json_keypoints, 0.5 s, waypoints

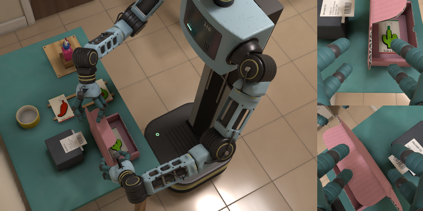R 543 -8 239, 26 59 -76, 79 -58 -18, 48, tips 19 -32 131, 19 32 131, -19 31 131, -19 -32 131. L 542 158 173, -3 -77 -64, -100 3 0, 47, tips 18 32 131, 19 -32 131, -19 -32 131, -19 32 131. Base. Camera 757 658 1574, -30 -39 -87, -86 51 7
{"right": {"points": [512.0, -78.7, 330.4, 516.1, 12.1, 245.1, 569.8, -27.4, 232.6], "thumb": [18.6, -32.1, 131.1], "index": [18.6, 32.0, 130.9], "middle": [-18.6, 31.5, 131.2], "ring": [-18.6, -31.9, 131.5]}, "left": {"points": [545.0, 249.8, 250.0, 508.4, 158.9, 173.0, 575.4, 156.8, 172.9], "thumb": [18.3, 31.6, 130.8], "index": [18.6, -31.6, 130.9], "middle": [-18.6, -31.7, 131.0], "ring": [-18.6, 31.7, 130.9]}, "base": [0.0, 0.0, 0.000]}

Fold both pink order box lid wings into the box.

{"right": {"points": [507.0, -121.9, 334.8, 521.1, -34.6, 246.8, 559.4, -87.7, 226.9], "thumb": [18.6, -31.3, 131.2], "index": [18.6, 31.6, 131.1], "middle": [-18.6, 30.9, 131.4], "ring": [-18.6, -31.4, 131.5]}, "left": {"points": [534.0, 234.9, 298.9, 511.2, 140.4, 220.8, 576.4, 156.1, 212.1], "thumb": [18.3, 32.5, 131.3], "index": [18.6, -32.6, 130.7], "middle": [-18.6, -32.5, 131.0], "ring": [-18.6, 32.6, 130.9]}, "base": [0.1, 0.2, 0.000]}
